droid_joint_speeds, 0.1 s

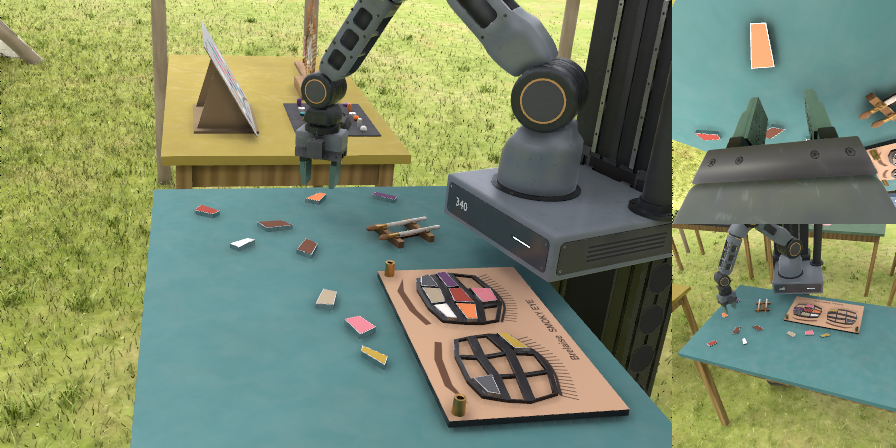R joints 53 41 109 1 31 79, 322 -344 870, 0 1 -100, -74 67 0, 48. Torso joints 551. Base. Camera 1001 1039 1441, -42 -81 -40, -90 44 5

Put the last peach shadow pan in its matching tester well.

[0.22, 0.33, -0.38, 0.00, 0.03, -0.09, 0.49, 0.000, 0.000, 0.000, 0.00]
